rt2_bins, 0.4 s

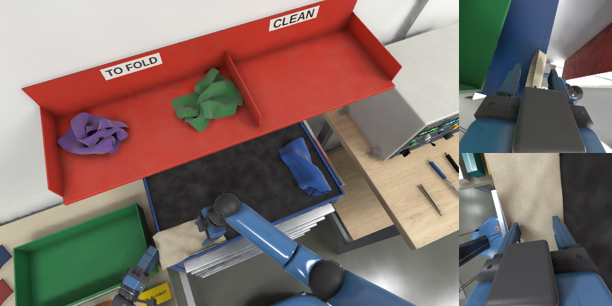R 594 196 18, 0 43 -90, 100 0 0, 66. L 595 377 -3, 67 -73 -14, 10 -10 99, 56. Base. Camera 390 156 991, 42 -14 -90, -37 -93 -2

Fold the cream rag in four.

0 128 128 128 128 128 128 76 128 124 130 128 128 129 103 128 128 128
